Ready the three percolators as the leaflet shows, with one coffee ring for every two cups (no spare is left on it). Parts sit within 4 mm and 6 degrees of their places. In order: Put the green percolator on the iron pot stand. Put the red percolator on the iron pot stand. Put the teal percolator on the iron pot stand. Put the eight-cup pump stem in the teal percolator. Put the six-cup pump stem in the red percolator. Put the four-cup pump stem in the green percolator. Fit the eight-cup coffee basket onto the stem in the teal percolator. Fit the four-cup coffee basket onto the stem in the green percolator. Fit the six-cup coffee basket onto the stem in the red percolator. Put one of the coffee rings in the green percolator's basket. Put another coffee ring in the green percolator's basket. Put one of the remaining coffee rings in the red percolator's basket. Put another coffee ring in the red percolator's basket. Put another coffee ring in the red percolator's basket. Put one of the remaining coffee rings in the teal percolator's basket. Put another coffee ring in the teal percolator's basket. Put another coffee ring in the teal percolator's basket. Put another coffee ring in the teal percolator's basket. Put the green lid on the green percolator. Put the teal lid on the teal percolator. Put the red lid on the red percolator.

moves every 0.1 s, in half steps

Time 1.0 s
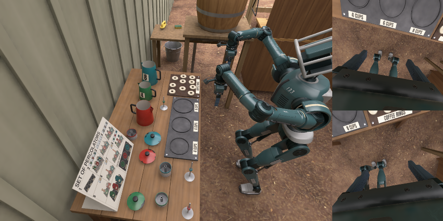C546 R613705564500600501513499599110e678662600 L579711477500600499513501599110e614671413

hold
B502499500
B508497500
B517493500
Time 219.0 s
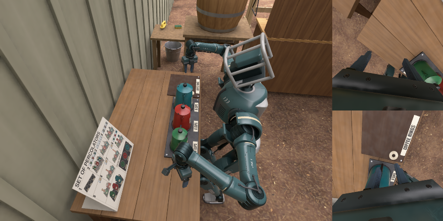C546 R543724569500600500594500535038e613691589 L519724355500600499463501593088e582691321

hold
hold
hold
hold
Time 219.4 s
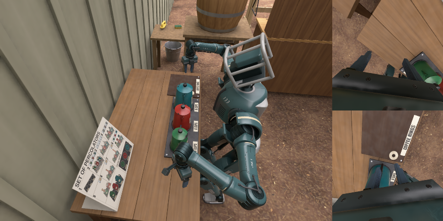C546 R543724569500600500594500535038e613691589 L519724355500600499463501593088e582691321

done
